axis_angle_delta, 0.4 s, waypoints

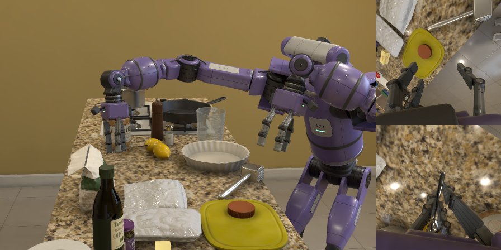R 666 -528 62, 10 18 -98, -41 -89 -21, 9. L 594 81 188, 33 -8 -94, -94 -5 -33, 96. Camera 1869 730 660, -76 -59 -28, -62 79 2

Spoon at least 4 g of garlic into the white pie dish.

right position: -4.2 -4.3 13.2; rotation: -0.27 -0.83 0.49 20.6; gripper: 0.0
left position: 0.0 0.0 0.0
